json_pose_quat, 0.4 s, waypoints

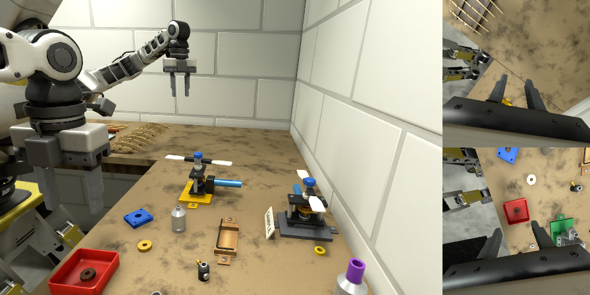R 317 -217 1000, 0 0 -100, 100 -5 0, 59. L 353 386 1091, 0 0 -100, 92 40 0, 36. Base. Camera 553 -536 1210, -5 94 -33, 100 6 3
{"right": {"position": [0.317, -0.217, 1.000], "rotation": [0.002, -0.725, -0.689, 0.001], "gripper": 0.059}, "left": {"position": [0.353, 0.386, 1.091], "rotation": [0.002, 0.546, 0.838, 0.000], "gripper": 0.036}, "base": [0.000, 0.000, 0.000]}

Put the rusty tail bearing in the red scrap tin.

{"done": true}
